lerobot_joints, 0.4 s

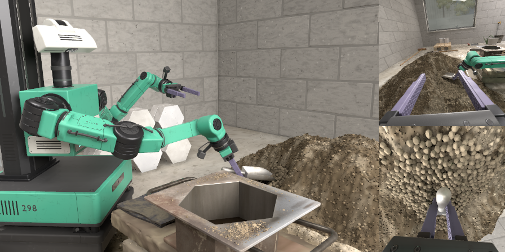R joints 69 -3 -71 51 48 -64 47, 653 64 208, 46 23 -86, -16 97 18, 17. L joints -17 51 57 124 112 -66 152, 454 340 473, 77 -61 -17, -62 -79 0, 80. Torso joints 55. Camera 580 -1072 633, -9 97 -21, 100 9 -3
{"right_j1.pos": 69.1, "right_j2.pos": -3.3, "right_j3.pos": -71.0, "right_j4.pos": 51.1, "right_j5.pos": 48.0, "right_j6.pos": -63.5, "right_j7.pos": 46.9, "right_grip.pos": 22, "left_j1.pos": -16.5, "left_j2.pos": 51.4, "left_j3.pos": 56.9, "left_j4.pos": 123.6, "left_j5.pos": 112.0, "left_j6.pos": -66.0, "left_j7.pos": 152.0, "left_grip.pos": 100, "t1.pos": 54.8}

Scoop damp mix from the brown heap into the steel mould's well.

{"right_j1.pos": 69.3, "right_j2.pos": -3.9, "right_j3.pos": -71.1, "right_j4.pos": 49.7, "right_j5.pos": 48.0, "right_j6.pos": -63.0, "right_j7.pos": 46.7, "right_grip.pos": 0, "left_j1.pos": -16.5, "left_j2.pos": 51.4, "left_j3.pos": 56.9, "left_j4.pos": 123.6, "left_j5.pos": 112.0, "left_j6.pos": -65.9, "left_j7.pos": 152.0, "left_grip.pos": 100, "t1.pos": 54.7}
